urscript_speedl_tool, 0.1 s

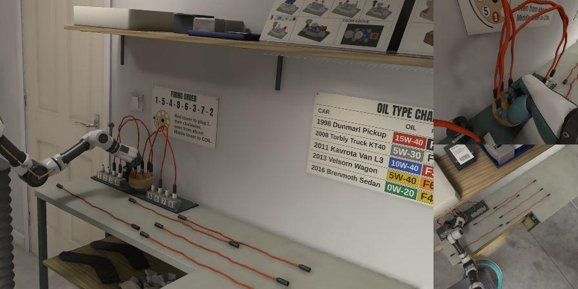R -342 662 2136, 15 80 59, 99 -8 -14, 13, tips 16 28 125, 15 67 126, 6 44 72, -10 40 66, -22 40 58. Base. Camera 1595, 2 25 97, 100 -6 0

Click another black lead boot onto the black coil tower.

speedl(in_tool([-0.096, -0.041, -0.156, 0.11, 0.01, -0.13]), a=5)
rq_move(215)
set_thumb([0.000, 0.000, 0.000])
set_index([0.000, 0.000, 0.000])
set_middle([0.000, 0.000, 0.000])
set_ring([0.000, 0.000, 0.000])
set_little([0.006, -0.008, 0.012])
set_base([0.000, 0.000, 0.00])
